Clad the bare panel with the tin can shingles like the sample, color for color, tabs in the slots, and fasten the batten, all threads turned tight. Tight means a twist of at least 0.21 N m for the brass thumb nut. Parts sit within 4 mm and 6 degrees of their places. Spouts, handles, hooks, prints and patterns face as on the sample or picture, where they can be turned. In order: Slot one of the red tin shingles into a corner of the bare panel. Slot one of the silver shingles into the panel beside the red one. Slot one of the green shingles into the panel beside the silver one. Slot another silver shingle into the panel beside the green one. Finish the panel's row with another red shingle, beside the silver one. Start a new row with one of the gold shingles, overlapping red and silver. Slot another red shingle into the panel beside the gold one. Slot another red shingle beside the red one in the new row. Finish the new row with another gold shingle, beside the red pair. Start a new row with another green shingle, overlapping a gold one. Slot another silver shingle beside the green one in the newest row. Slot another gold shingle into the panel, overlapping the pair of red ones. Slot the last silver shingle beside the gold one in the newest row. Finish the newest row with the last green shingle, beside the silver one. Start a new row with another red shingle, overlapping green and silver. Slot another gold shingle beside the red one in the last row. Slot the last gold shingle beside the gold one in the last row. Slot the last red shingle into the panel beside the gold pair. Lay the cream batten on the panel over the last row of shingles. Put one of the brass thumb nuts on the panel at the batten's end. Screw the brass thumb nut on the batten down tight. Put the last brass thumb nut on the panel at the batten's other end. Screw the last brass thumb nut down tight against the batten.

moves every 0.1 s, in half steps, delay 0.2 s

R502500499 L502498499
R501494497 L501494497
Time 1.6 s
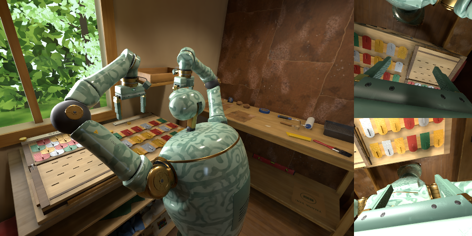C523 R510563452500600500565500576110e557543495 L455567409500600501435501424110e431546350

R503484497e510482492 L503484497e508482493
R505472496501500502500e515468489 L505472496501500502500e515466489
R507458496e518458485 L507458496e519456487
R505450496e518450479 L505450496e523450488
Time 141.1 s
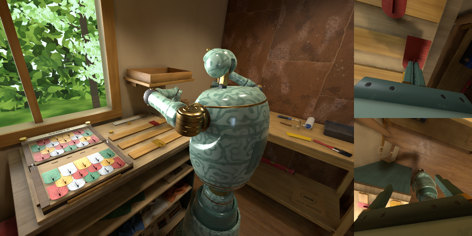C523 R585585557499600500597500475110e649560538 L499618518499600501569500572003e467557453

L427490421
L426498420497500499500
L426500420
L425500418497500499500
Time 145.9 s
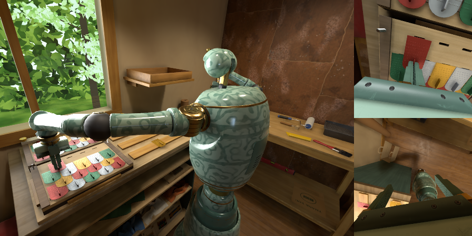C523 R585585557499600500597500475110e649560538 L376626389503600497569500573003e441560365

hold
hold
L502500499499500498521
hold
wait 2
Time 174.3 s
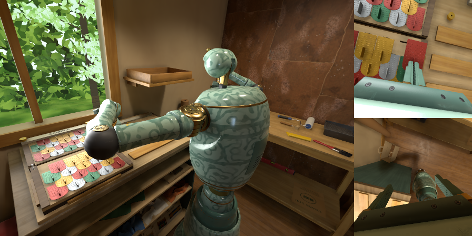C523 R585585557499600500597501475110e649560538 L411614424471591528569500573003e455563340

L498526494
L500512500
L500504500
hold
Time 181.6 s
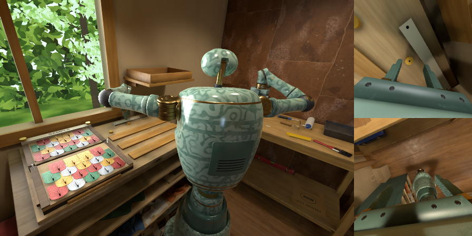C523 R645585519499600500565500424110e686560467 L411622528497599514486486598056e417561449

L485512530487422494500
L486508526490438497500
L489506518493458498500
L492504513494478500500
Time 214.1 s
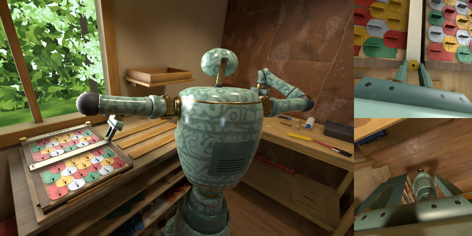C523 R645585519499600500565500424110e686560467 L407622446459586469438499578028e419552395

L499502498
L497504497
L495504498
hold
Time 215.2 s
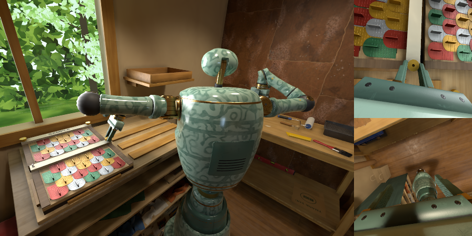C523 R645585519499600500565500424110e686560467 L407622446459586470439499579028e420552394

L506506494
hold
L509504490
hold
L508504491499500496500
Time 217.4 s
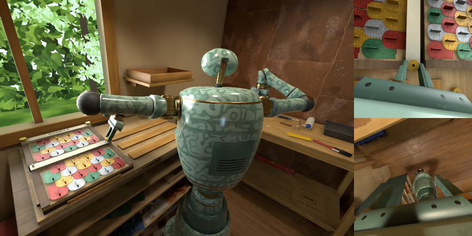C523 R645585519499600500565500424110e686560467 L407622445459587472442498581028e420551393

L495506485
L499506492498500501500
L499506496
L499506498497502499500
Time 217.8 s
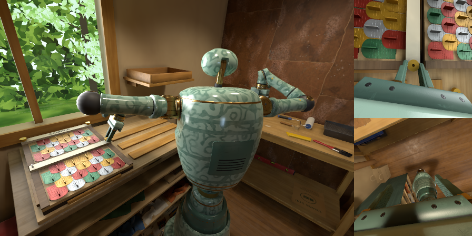C523 R645585519499600500565500424110e686560467 L407622445458587472442498581028e421551393

L500506500497504499500
L499506503
hold
L499504503
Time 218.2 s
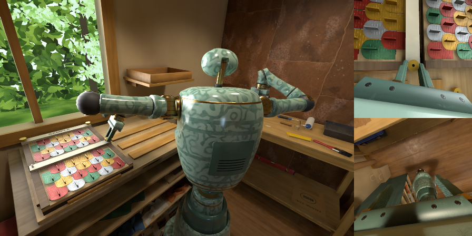C523 R645585519499600500565501424110e686560467 L407622445458586472443499582028e420551393

hold
L498504501
hold
L496504501
hold
hold
L498500501500500500500
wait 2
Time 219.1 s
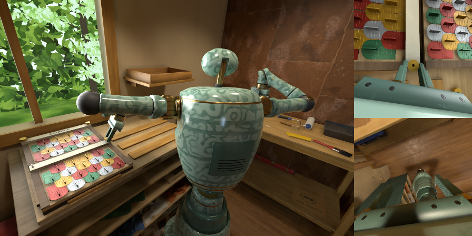C523 R645585519499600500565501424110e686560467 L407622445458586472443499582028e420551394

hold
L500500500
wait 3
L500500500500500500514
L498502501
L496504501502502499500
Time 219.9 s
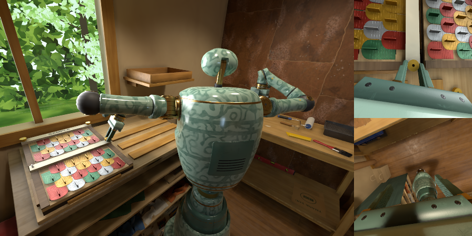C523 R645585519499600500565500424110e686560467 L407622445458586472443499582028e420551393

L496502501
L498500501501500497500
L500502500507492489500
L502502499516482478500
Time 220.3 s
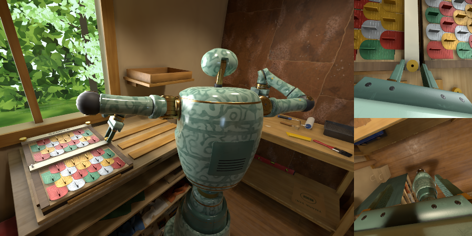C523 R645585519499600500565500424110e686560467 L406623445458587473444499583042e420551393

L502502499526466472500
L500502500532446470500
L500504500535428473500e521530457
L500502500533416480500
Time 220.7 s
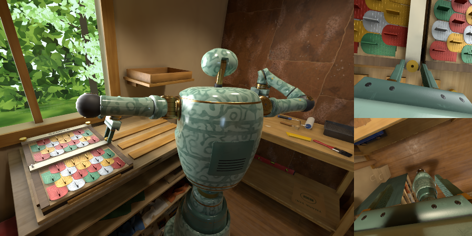C523 R645585519499600500565500424110e686560467 L406623445479596480428498569042e424553386

L501502502528408490500
L500502500520404497500e519536470
L500500500510412499500
L500498500504428501500
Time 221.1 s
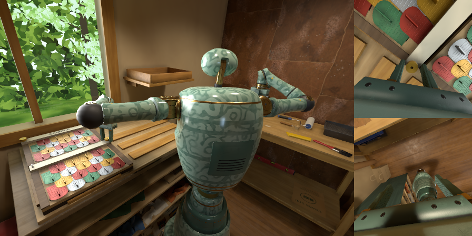C523 R645585519499600500565500424110e686560467 L406624446498600497400499510042e428561378

L500500500501458502500
hold
hold
L502496499500502500480
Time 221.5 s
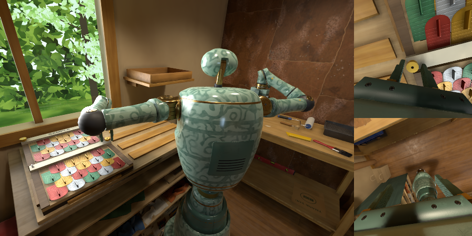C523 R645585519499600500565500424110e686560467 L406624446499600500406499466042e429563377

L502494499500506500500
L502496499500530500500
L499496498500560500500e500492500
L499498498499588498500
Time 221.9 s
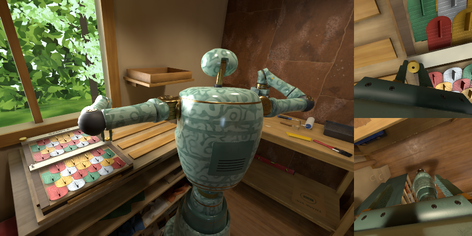C523 R645585519499600500565500424110e686560467 L407624446499600500404499471027e429562377

L499498498499606498493
L497498499500614500500e500478500
L497498499500616500504
L495498498499616498500e499480503
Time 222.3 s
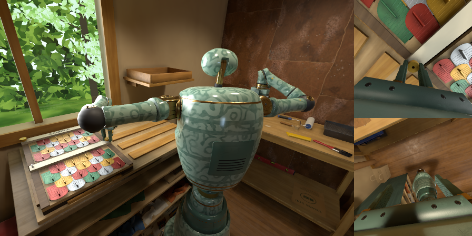C523 R645585519499600500565500424110e686559467 L407624446500600501408500539027e429558377

L495498498499612498500
L494498500500584500500
L494498500500554500500
L494498500500542500500
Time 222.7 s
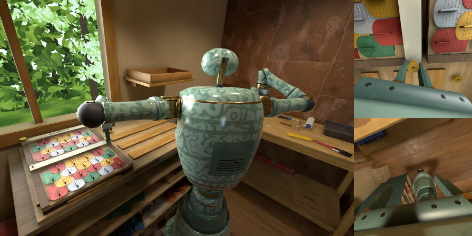C523 R645585519499600500565500424110e686559467 L408624446501600500467500594027e429554378

L494498500501540502500
L494498500501538502500e501498502
L494498500500544500500
L494498502502572499500
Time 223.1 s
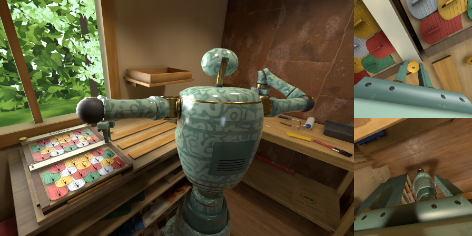C523 R645585519499600500565500424110e686560467 L408624445501600500498500600027e429552379

L494498502502600499500e499488503
L496498501502612499500
L496498501502616499500
L498498501502616499500e501484504
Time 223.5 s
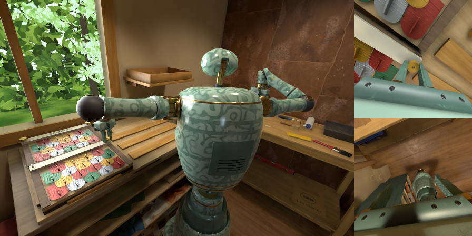C523 R645585519499600500565501424110e686559467 L407624445501600500556500583027e428549380

L499498503502616499500
L499498503501616497500
L501498502501618497500e500488506
L503498503501618497500
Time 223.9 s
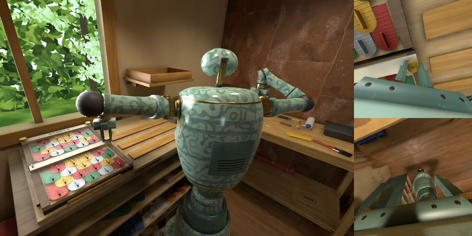C523 R645585519499600500565500424110e686560467 L407624445500600499599500510027e428545381

L503498503501616496500
L505498502501614496500e499488504
L504498501499616496500
L506498500499616498500e500488506
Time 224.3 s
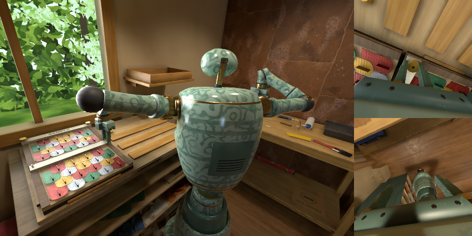C523 R645584519499600500565500424110e686560467 L406624445499600499571500429027e429542382

L506498500499614496500
L506498498499596496500
L505498496499574498500e501496502
L505498496499542498500
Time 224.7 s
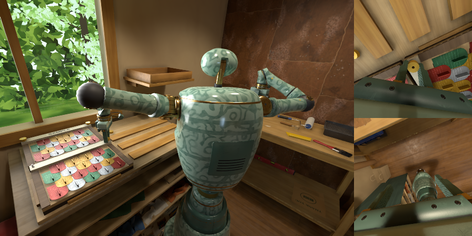C523 R645585519499600500565500424110e686560467 L406624446499600500493500400027e429539384

L505498496499514498500
hold
hold
L501498497500500500500
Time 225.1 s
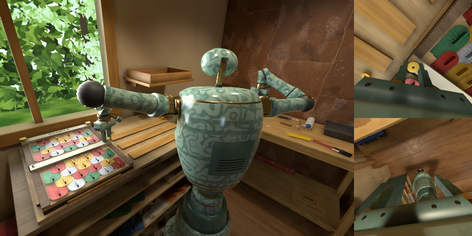C523 R645585519499600500565500424110e686559467 L406624446499600500467500405027e429539383

hold
hold
L501498497
L500500500
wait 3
L501498497500498500514
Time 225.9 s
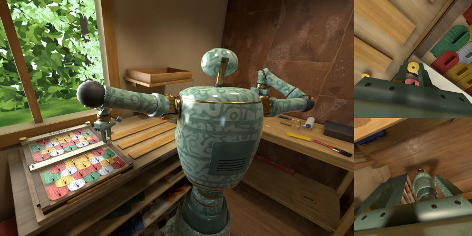C523 R645585519499600500565500424110e686559467 L406624446499600500467500405027e429539384

L502498495499492498500
L503500497499470498500
L502500499500442500500
L500500500498416501500e499510496
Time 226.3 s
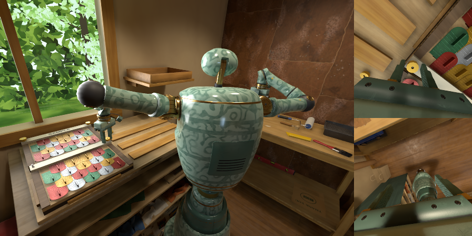C523 R645585519499600500565500424110e686559467 L407624445499600500477500403041e429539383

L500498500498400501500
L500498500501394502500e500514494
L500500500501392502500
L502500499501392502500
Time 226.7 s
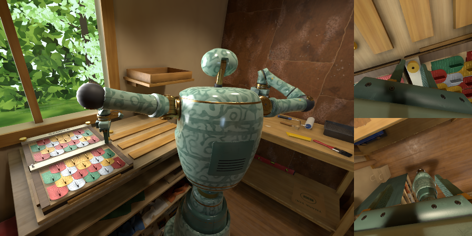C523 R645585519499600500565500424110e686560467 L407624445500600499548499412041e428542383

L500500500499392503500e498516494
L500500500498392501500
L500500500500390500500
L500498500501392502500e502516493
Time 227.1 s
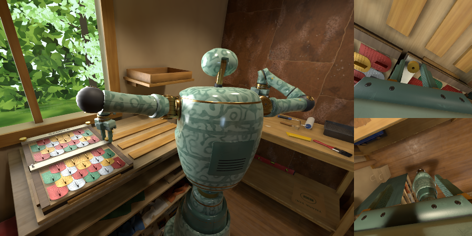C523 R645585519499600500565500424110e686559467 L407624445501600499597499476041e428545382

L500498500501392502500
L500500500501390502500e501516496
L500500500499390503500
L500500500498392501500e499522492
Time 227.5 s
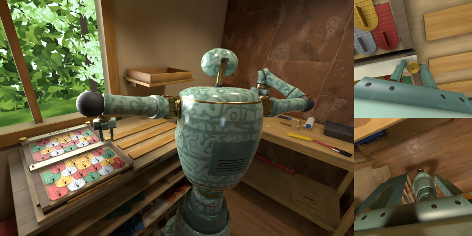C523 R645585519499600500565500424110e686560467 L407624446501600500583499556041e428548380

L500498500500392500500
L500498500501392502500
L500500500499392503500
L501500502500392500500e501522496
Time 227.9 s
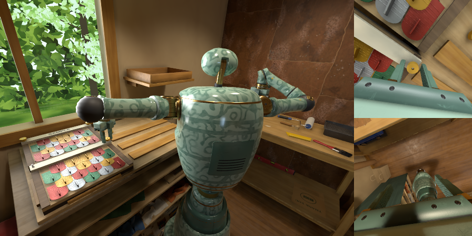C523 R645585519499600500565500424110e686559467 L407624446501600501514499599041e429552379

L500500500500392500500
L499498498499390503500
L500498500499392503500e501522496
L501500502500392500500
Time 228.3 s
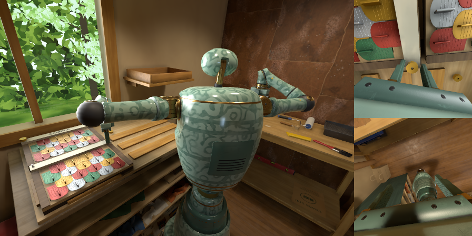C523 R645585519499600500565500424110e686559467 L407624446500600501436499577041e429555378

L500500500500396500500
L499500498500408500500e501518497
L500498500501428502500
L500500500500460500500
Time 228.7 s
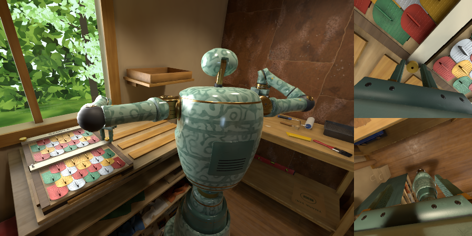C523 R645585519499600500565500424110e686559467 L407624446500600501401500510041e429560377

hold
hold
hold
L501498502500502500482
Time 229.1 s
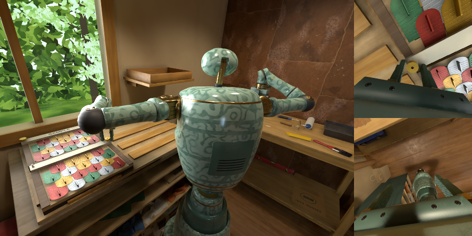C523 R645585519499600500565500424110e686559467 L407624446500600501400500492041e429561377

L501498502500506500500
L501498502501530502500
L501498502500558500500e500492500
L500498500500586500500
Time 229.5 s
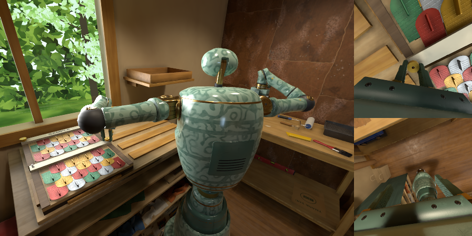C523 R645585519499600500565500424110e686559467 L407624446500600501400500503028e429560377

L498498501500606500490
L498498501500614500500e498480505
L498498501501616497500
L496498501501616497500
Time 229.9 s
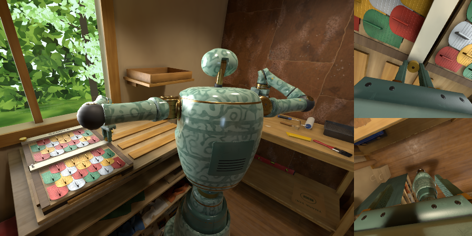C523 R645585519499600500565501424110e686559467 L407624446500600501428499570028e429556378

L496498501500616500500e498482507
L496498501500616500500
L496498501502616499500
L497498503502616499500e498484507
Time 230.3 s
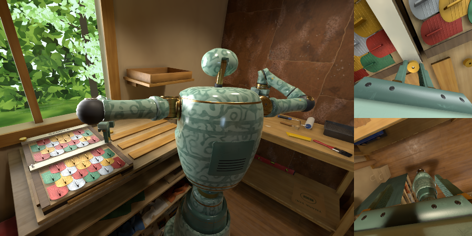C523 R645585519499600500565500424110e686560467 L407624446501600500509500600028e428552379

L497500503502614499500
L497500503502616499500e498486507
L497500503502616499500
L498500505501616497500e498486507
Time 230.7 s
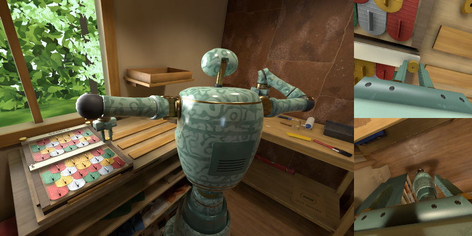C523 R645585519499600500565501424110e686560467 L407624445501600499583500556028e428548380

L498500505501616497500
L499500504501616497500e499488504
L499500504501616497500
L499500504501616497500
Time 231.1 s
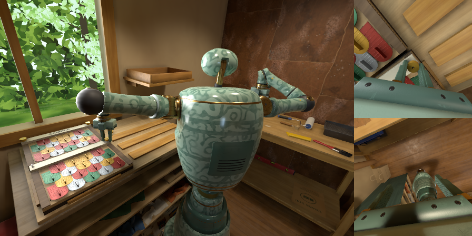C523 R645585519499600500565501424110e686560467 L407624445500600498596500472028e428544382

L499500504501610497500e499490504
L501500504501582497500
L501498504499554498500
L501498502499542498500
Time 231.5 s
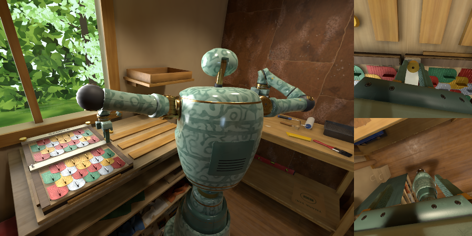C523 R645585519499600500565500424110e686559467 L406624446499600499549500413028e428542383

L501498502499538498500
L501498502499536498500
L501498502499542498500e498502501
L501498502499570498500
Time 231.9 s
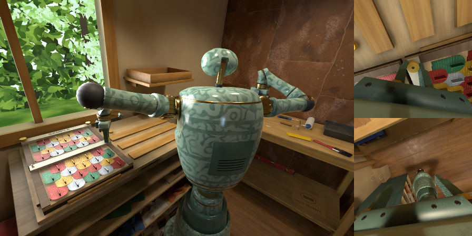C523 R645585519499600500565500424110e686559467 L406624446499600500520500402028e428540384

L501498502499596498500
L500500500499592498500e501492504
L500500500499572498500
L500498500500540500500
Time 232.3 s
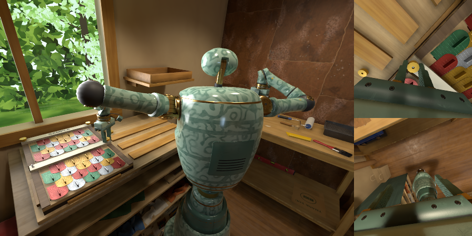C523 R645585519499600500565500424110e686559467 L406624446499600500460500408028e428539384

L499498498500514500500
hold
hold
hold
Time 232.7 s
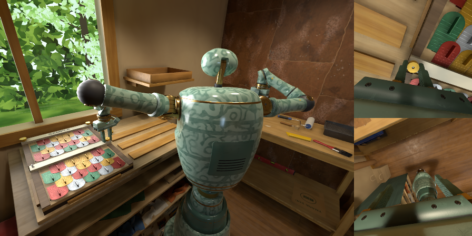C523 R645585519499600500565500424110e686560467 L406624446499600500444499417028e428538384

hold
L499498498500498500512
L499498498500494500500
L500500500500470500500
L502500499500442500500
L502500499500416500500e498512494
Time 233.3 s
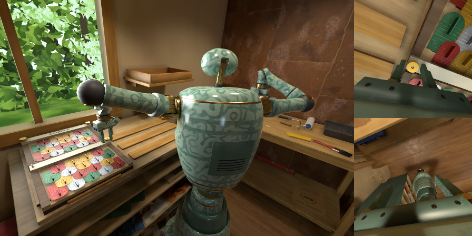C523 R645585519499600500565500424110e686560467 L406624446499600500448500415040e428538384

L502500499499400503500
L500500500499394503500e499514496
L500500500500392500500
L501498502500390500500
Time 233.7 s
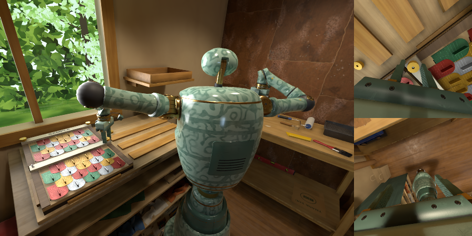C523 R645585519499600500565500424110e686559467 L406624446499600499512499401040e428541383

L502498499501390502500e500514494
L502500499501392502500
L500500500501392502500
L500500500498392501500e498516494
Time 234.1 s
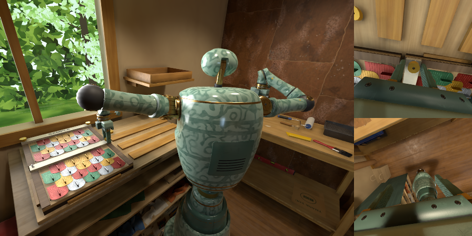C523 R645585519499600500565500424110e686560467 L407624446500600499582500443040e428544382

L502500499500392500500
L500498500501392502500
L500498500499392503500e500518494
L500500500498392501500
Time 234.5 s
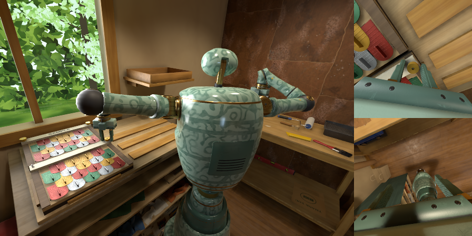C523 R645585519499600500565500424110e686559467 L407624446501600500597499522040e428546381

L500500500500392500500
L502500499501390502500e502518493
L502498499499390503500
L500498500498392501500
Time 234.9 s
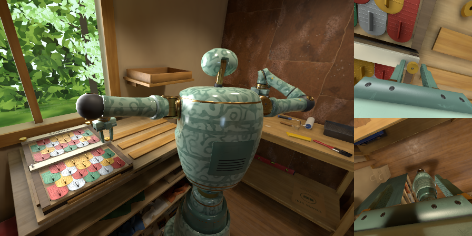C523 R645585519499600500565500424110e686559467 L407624446501600500549499587040e428550379

L501500502501392502500e502520493
L501500502501392502500
L499500498500392500500e501522497
L500500500498392501500
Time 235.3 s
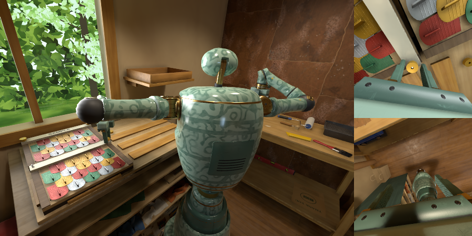C523 R645585519499600500565500424110e686559467 L407624446500600501468499595040e428554378

L500498500498390501500
L500498500501390502500e501522497
L500500500501394502500
L502500499500410500500
